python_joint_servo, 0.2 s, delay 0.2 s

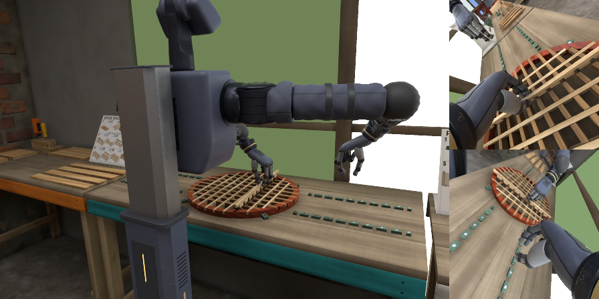R joints 92 76 -107 87 130 -72 -91, 450 -400 913, 0 0 -100, 0 100 0, 22, tips 15 28 124, 24 66 126, 6 65 125, -9 40 66, -21 39 60. L joints 75 21 -99 98 85 -42 -18, 421 -75 836, -2 0 -100, 4 100 0, 4, tips 15 -37 124, 23 -57 125, 6 -56 125, -10 -40 63, -21 -37 55. Torso joints 690. Base. Camera -693 -573 1269, 83 50 -23, 50 -86 -4
right.servo_j([1.604, 1.331, -1.865, 1.524, 2.264, -1.254, -1.584])
right.gripper.move(0.022)
right.move_thumb(0.015, 0.028, 0.124)
right.move_index(0.024, 0.066, 0.126)
right.move_middle(0.006, 0.065, 0.125)
right.move_ring(-0.009, 0.040, 0.066)
right.move_little(-0.021, 0.039, 0.060)
left.servo_j([1.300, 0.363, -1.735, 1.711, 1.485, -0.733, -0.312])
left.gripper.move(0.004)
left.move_thumb(0.015, -0.037, 0.124)
left.move_index(0.023, -0.057, 0.125)
left.move_middle(0.006, -0.056, 0.125)
left.move_ring(-0.010, -0.040, 0.063)
left.move_little(-0.021, -0.037, 0.055)
torso.move(0.690)
base.move(0.000, 0.000, 0.000)

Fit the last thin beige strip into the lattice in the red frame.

right.servo_j([1.601, 1.330, -1.866, 1.522, 2.265, -1.251, -1.587])
right.gripper.move(0.023)
right.move_index(0.024, 0.066, 0.125)
right.move_ring(-0.010, 0.041, 0.066)
left.servo_j([1.297, 0.354, -1.753, 1.692, 1.502, -0.716, -0.344])
left.gripper.move(0.000)
left.move_thumb(0.017, -0.053, 0.118)
left.move_index(0.023, -0.050, 0.122)
left.move_middle(0.006, -0.048, 0.122)
left.move_little(-0.020, -0.038, 0.055)
torso.move(0.691)
